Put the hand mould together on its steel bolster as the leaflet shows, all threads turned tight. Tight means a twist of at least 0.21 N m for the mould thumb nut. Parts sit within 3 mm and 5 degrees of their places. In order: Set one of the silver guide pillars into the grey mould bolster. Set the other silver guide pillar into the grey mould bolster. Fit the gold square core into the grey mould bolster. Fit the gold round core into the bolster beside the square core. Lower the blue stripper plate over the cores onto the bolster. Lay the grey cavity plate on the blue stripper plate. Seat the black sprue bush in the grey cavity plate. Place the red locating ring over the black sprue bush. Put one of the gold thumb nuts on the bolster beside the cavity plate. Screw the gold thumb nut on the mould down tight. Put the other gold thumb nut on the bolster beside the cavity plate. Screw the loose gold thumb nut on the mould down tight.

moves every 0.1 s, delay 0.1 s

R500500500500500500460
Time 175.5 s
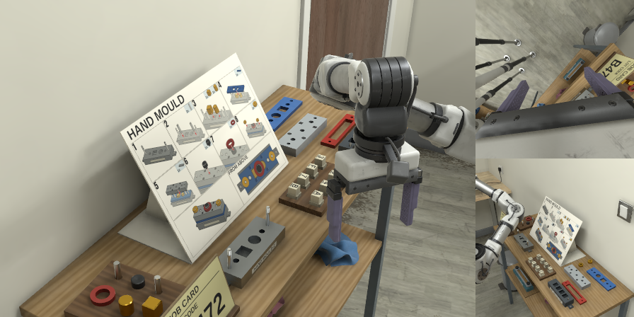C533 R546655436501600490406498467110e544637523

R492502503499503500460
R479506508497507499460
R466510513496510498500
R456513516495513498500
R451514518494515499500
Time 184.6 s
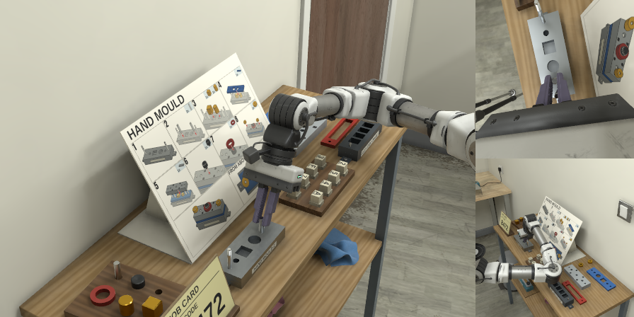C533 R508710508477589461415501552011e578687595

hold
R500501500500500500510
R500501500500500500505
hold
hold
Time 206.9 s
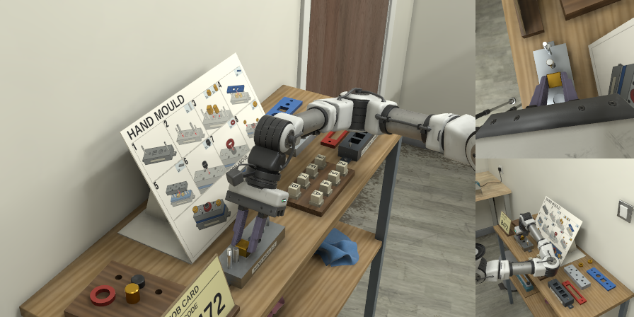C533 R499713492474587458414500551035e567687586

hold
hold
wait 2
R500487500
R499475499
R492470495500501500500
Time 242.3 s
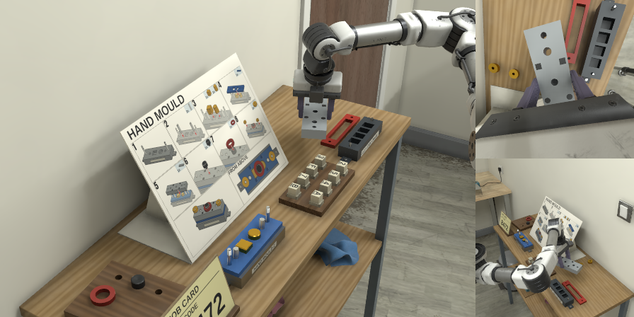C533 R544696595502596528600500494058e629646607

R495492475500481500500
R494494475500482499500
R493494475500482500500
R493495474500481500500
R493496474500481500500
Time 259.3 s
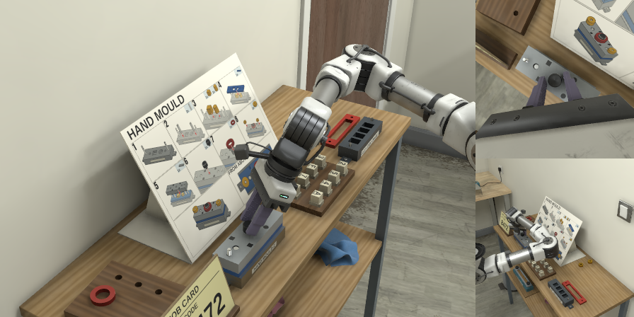C533 R501703497456589489476500597034e565659586

R499488500
R497489500
R496493499
R496496499
hold
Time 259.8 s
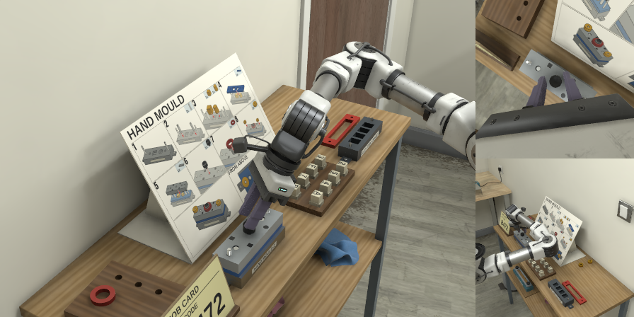C533 R500698497456589489476500597034e565656585

hold
R501501500500500500466
hold
R500500500
hold
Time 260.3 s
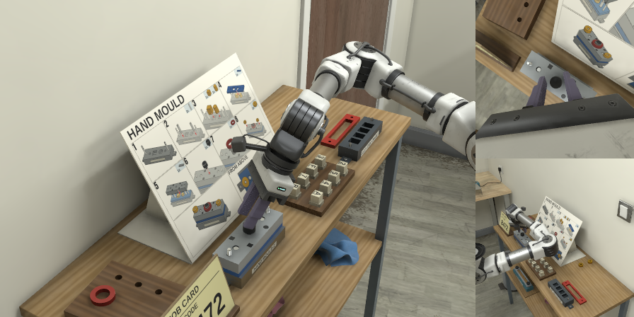C533 R500698497456589489476500597034e565656585

hold
hold
hold
hold
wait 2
R500505500
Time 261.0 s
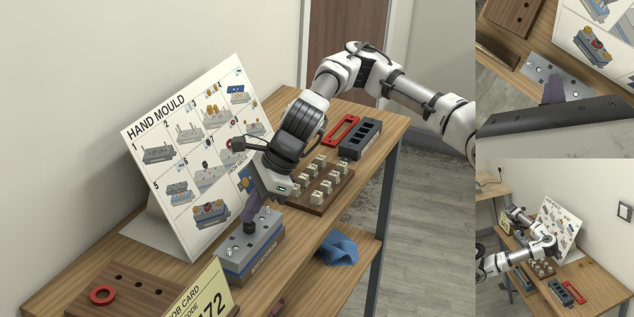C533 R500698497456589489476500597000e565656585

R500509500
R500510500
R500509500
R500511500
R500514500
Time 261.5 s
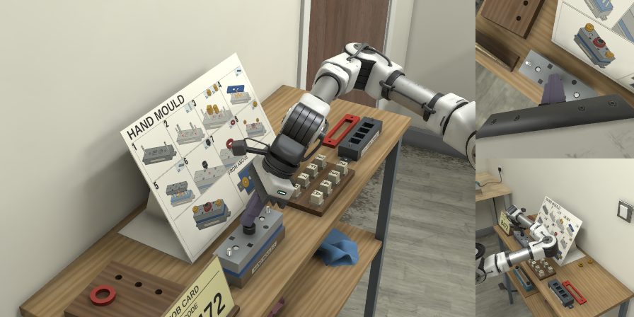C533 R500700497455589489476500597000e565658585

R500515500
R500516500
R500518500
R500520500
R500521500
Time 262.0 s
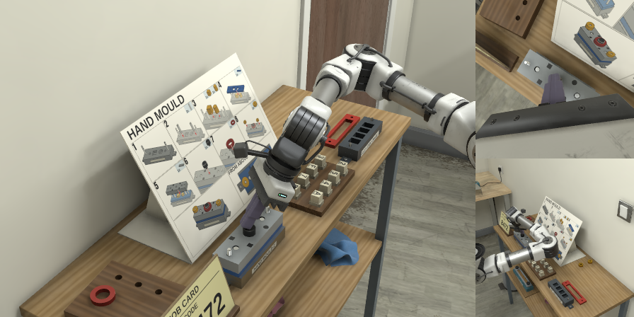C533 R500702497453588489476500597000e565659585

hold
hold
R500508500
R498496499
R490486495
R481479491500500499540
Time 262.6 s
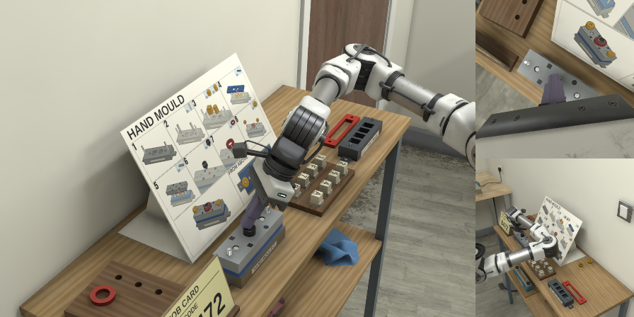C533 R499700496455589489476500597000e564657584

R469487484500500500540
R458497479500500501540
R452504477500500501540
R451507476499500502540
R451508476499500502540
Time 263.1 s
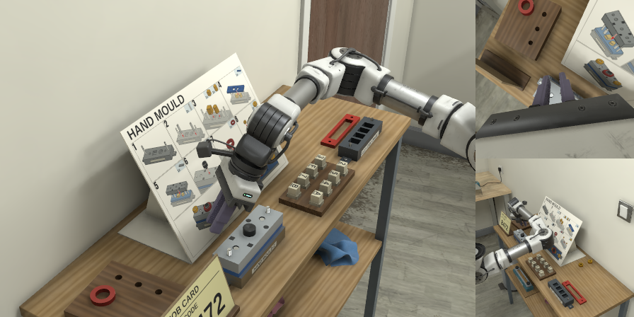C533 R479697487455589489476500597033e551656568

R450509476
R450509476500500502500
R451509476
R451510476
R451511476500500502500
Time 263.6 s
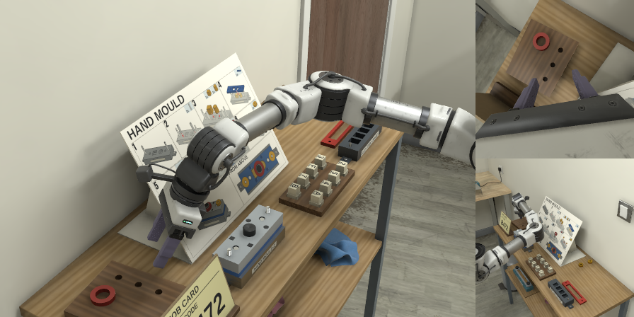C533 R453701474454588488475500597066e540660544

R456512479
R463514482499500502500
R474516488
R485517493
R493510498
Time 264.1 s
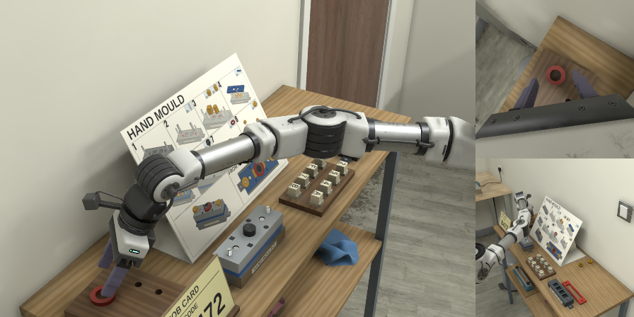C533 R434708464452587487475501597066e537666521

hold
hold
hold
R499506500501500500500
R499511500
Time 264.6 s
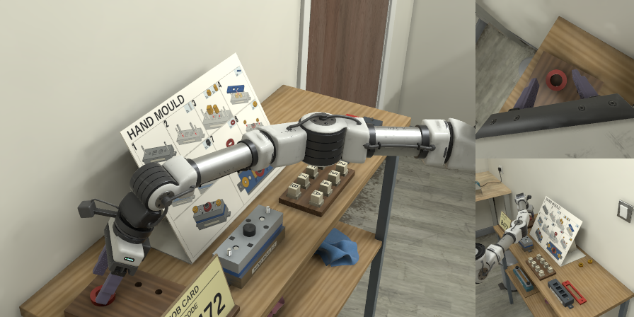C533 R433710464452587487475500597066e537666520

R499512499501501500500
R499509500
R500505500
hold
R500501500
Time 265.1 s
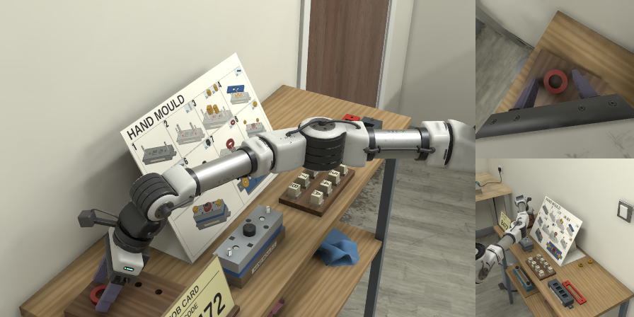C533 R432714464451587489476499597066e537668520

R500501500500500500460
R500500500500500500460
R500500500500500500460
hold
hold
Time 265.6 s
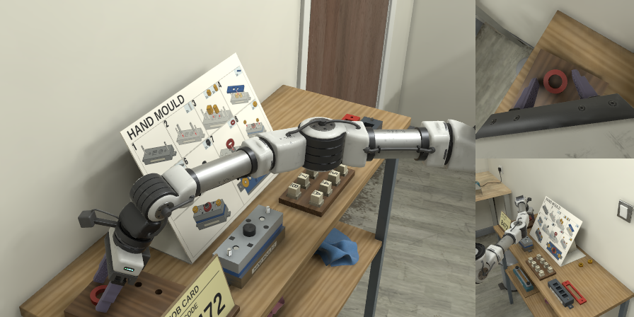C533 R432715464451587489476499597051e537668519

R500500500500500500460
R500500500500500500490
R500500500500500500490
R500500500500500500490
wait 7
R502489501
R506478503
R515475508
